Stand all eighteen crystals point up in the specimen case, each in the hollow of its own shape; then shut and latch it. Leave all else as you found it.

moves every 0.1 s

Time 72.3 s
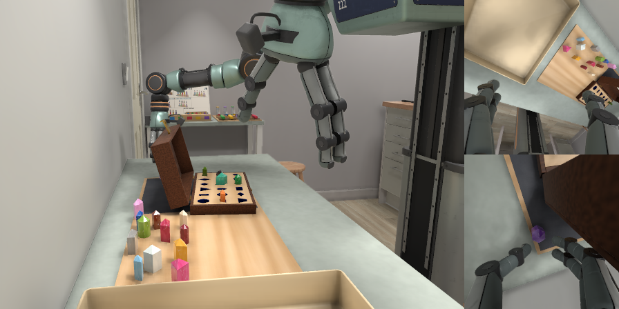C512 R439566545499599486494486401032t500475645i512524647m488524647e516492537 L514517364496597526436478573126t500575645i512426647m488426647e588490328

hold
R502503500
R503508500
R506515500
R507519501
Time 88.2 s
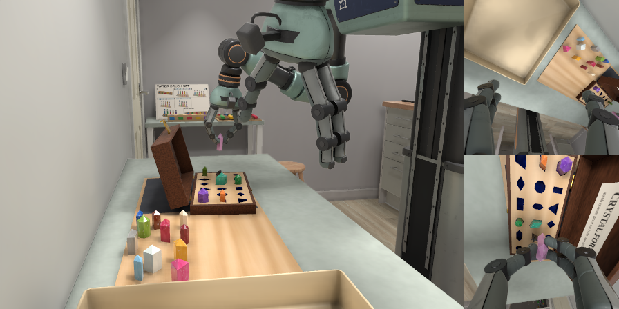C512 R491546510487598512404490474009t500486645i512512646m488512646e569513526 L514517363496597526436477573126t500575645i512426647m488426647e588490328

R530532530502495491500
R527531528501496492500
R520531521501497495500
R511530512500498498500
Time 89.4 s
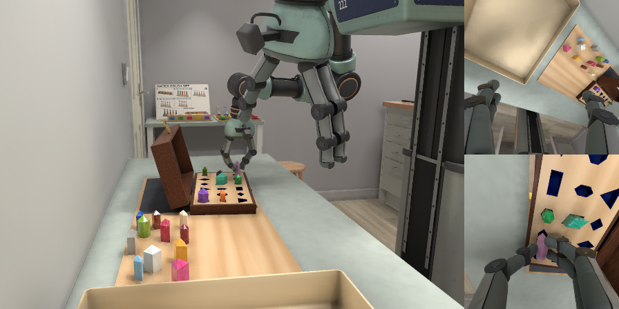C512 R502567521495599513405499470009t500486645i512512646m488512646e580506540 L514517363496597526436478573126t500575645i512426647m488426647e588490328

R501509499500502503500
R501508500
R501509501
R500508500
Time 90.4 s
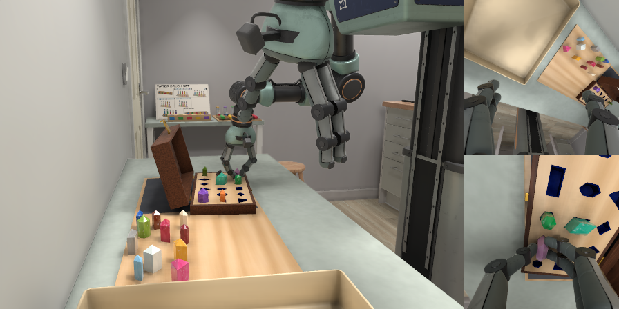C512 R502572521493599513404497471009t500486645i512513646m488513646e582508536 L514517363496597526436478573126t500575645i512426647m488426647e588490328

Rt500499500i500502500m500502500
R501498500t500498500i500503500m500503500
R501493500499500500500t500497500i500504500m500504500
R499488500499500501500t500492500i500508500m500508500
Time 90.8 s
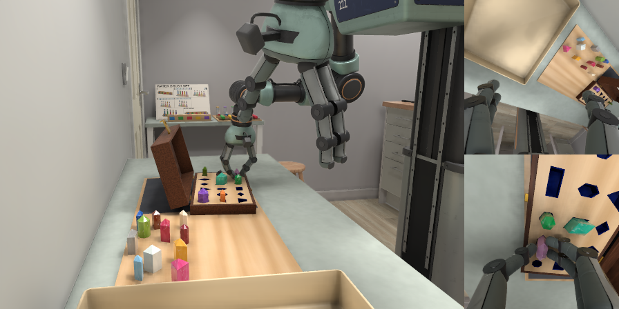C512 R501571520493599513404497471015t500483646i512515646m488515647e581507537 L514517363496597526436478573126t500575645i512426647m488426647e588490328

R495479497498499503500t500492500i500509500m500508500
R491470494497497504500t500494500m500507500
R484464489495495507500
R478460485494494510500
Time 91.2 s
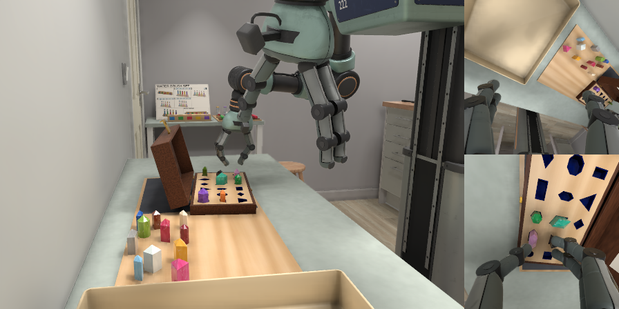C512 R497560518486599508406489468031t500475646i512524647m488524647e579505543 L514517363496597526436478573126t500575645i512426647m488426647e588490328

R475459483493493512500t500499500
R476460484493493512500
R479466486494494511500
R482471488496495509500
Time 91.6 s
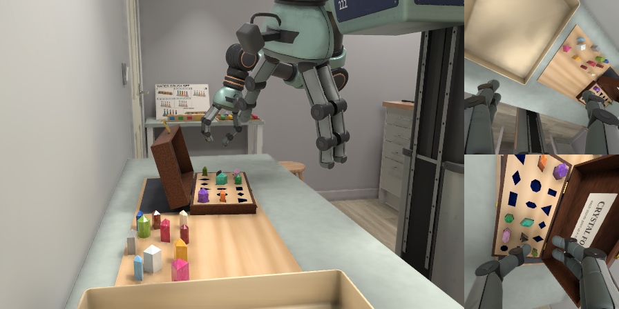C512 R486544511469595497413471461033t500475646i512524647m488524647e572501551 L514517363496597526436478573126t500575645i512426647m488426647e588490328

R488480491497496506500
R493487495498498504500
R498494498499499502500
hold
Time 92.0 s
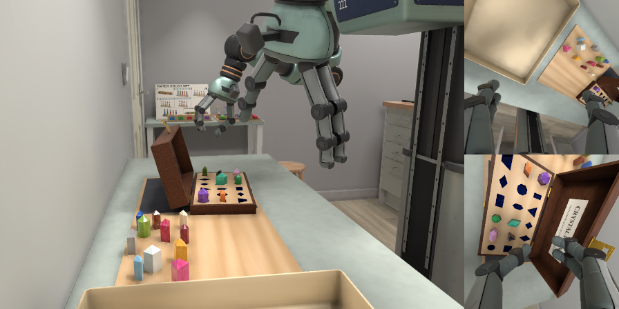C512 R482538508464593493416464458033t500475646i512524647m488524647e570500553 L514517363496597526436478573126t500575645i512426647m488426647e588490328

R501499500
hold
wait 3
R501500500
hold
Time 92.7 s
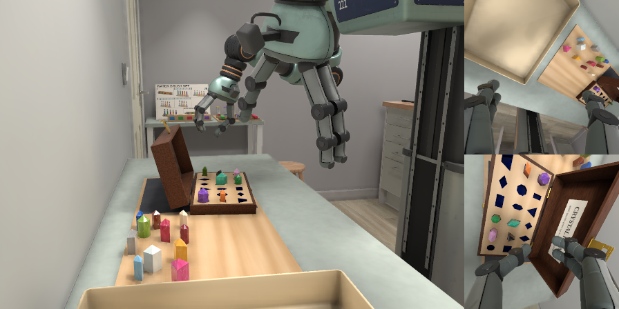C512 R482538508464593493417464458033t500475646i512524647m488524647e570500552 L514517363496597526436478573126t500575645i512426647m488426647e588490328

hold
hold
B499503500
B497512500
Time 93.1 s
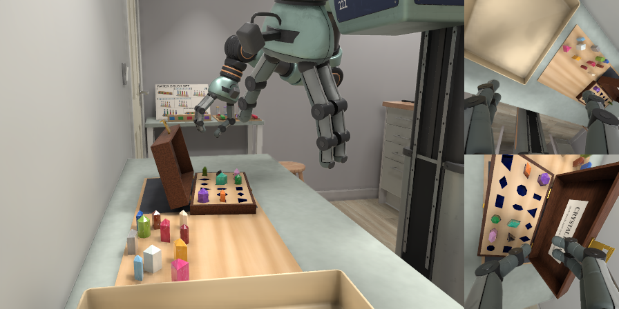C512 R482538507464593493417464458033t500475646i512524647m488524647e570500552 L515517363496597525436478573126t500575645i512426647m488426647e588490328

B493525500
B489538500
B486549500
B484557500
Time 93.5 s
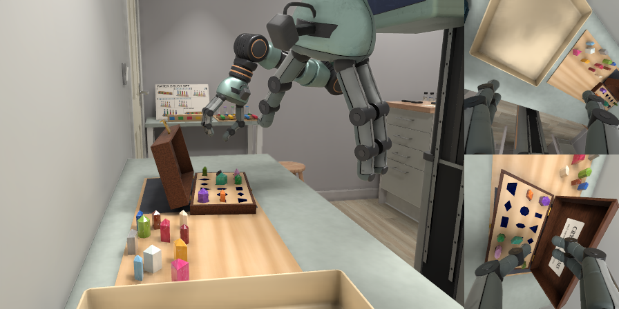C512 R490538491464593493417464458033t500475646i512524647m488524647e577500538 L522517347496597525436478574126t500575645i512426647m488426647e595490314

B483561499
B484560499
B485556500
B486551500
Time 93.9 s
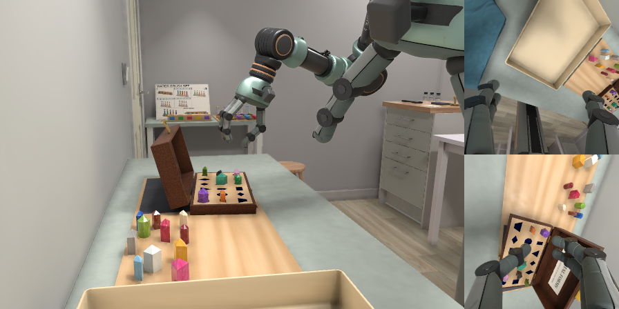C512 R502538467464593493417464458033t500475646i512524647m488524647e588500515 L534517323495596526436477573126t500575645i512426647m488426647e605490290

B488543500
B491532500
B495519500
hold
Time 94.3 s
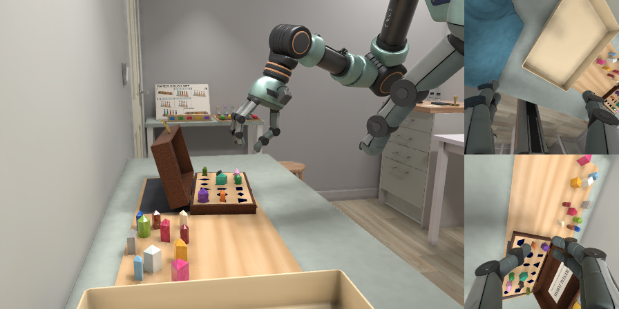C512 R508537455463593494417464458033t500475646i512524647m488524647e595500501 L540517311495596526436477573126t500575645i512426647m488426647e612491277

hold
hold
hold
hold
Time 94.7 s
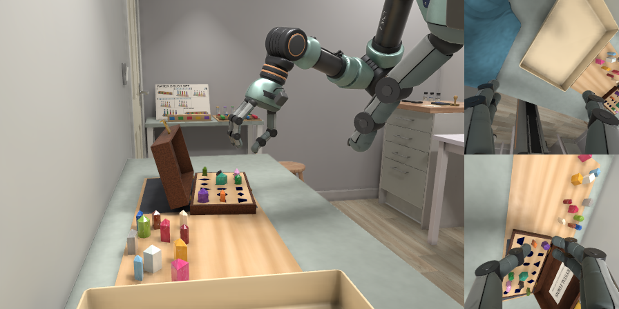C512 R506538458464593493416464458033t500475646i512524647m488524647e594500501 L538517314496597525436478574126t500575645i512426647m488426647e612491277

hold
hold
hold
hold
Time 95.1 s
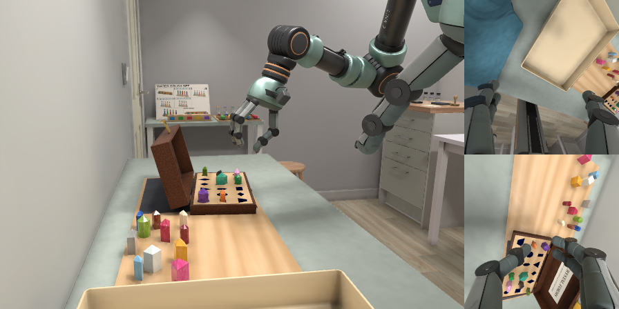C512 R507538456464593493417464458033t500475646i512524647m488524647e595500501 L539517312496597526436477574126t500575645i512426647m488426647e612490277

hold
hold
R502502500e500503500 L502503500e500503500
R502509500e500510500 L502510500e500510500
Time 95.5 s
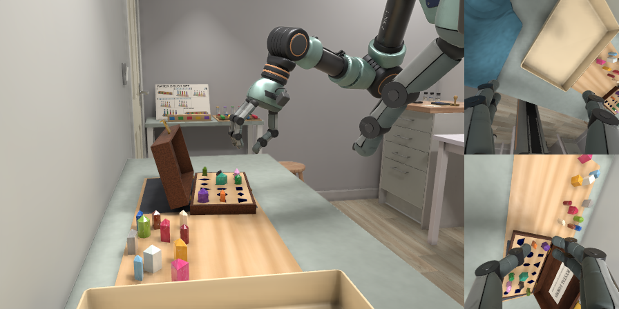C512 R507539457464593493416464458033t500475646i512524647m488524647e595501501 L539518313496597526436478574126t500575645i512426647m488426647e612491277

R501517500e500518499 L501517500e500518501
R500524500e502523496 L500523500e500523502
R500525500e502524496 L500524500e501524503
R501523500e502523498 L501523501e501523501
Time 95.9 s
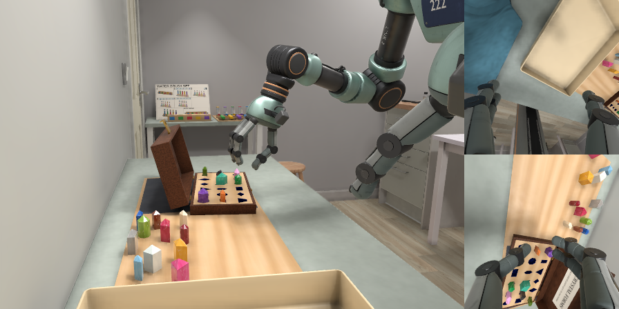C512 R507549457464593493417464458033t500475646i512524647m488524647e595510500 L539528312496597526436478574126t500575645i512426647m488426647e612500278

R502520500e500521500 L502520501e500521500
R502519501e500521501 L502519500e500521499
R501520501e499521501 L501519500e499521500
R501518500e498520501 L501517500e499520499
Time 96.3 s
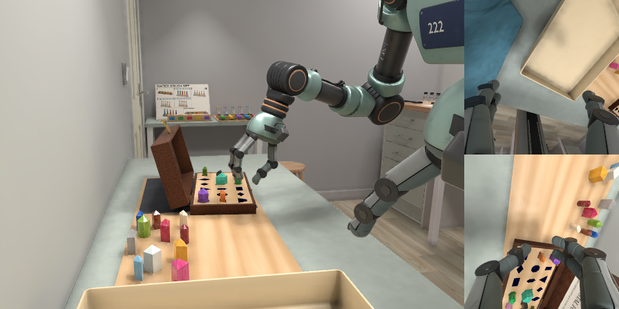C512 R507558457464593493417464458033t500475646i512524647m488524647e595518500 L539537312496597526436478574126t500575645i512426647m488426647e612509278

R501513500e496518504 L501513500e498517497
L501505500
hold
hold
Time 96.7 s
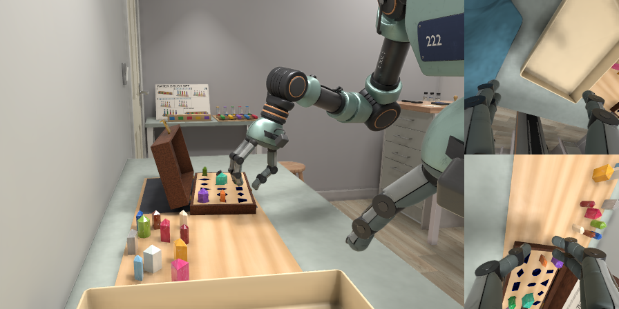C512 R507560457464593493417464458033t500475646i512524647m488524647e594523502 L539539312496597526436478574126t500575645i512426647m488426647e612513276

R501501501
hold
R499500500
R496500499500500499500
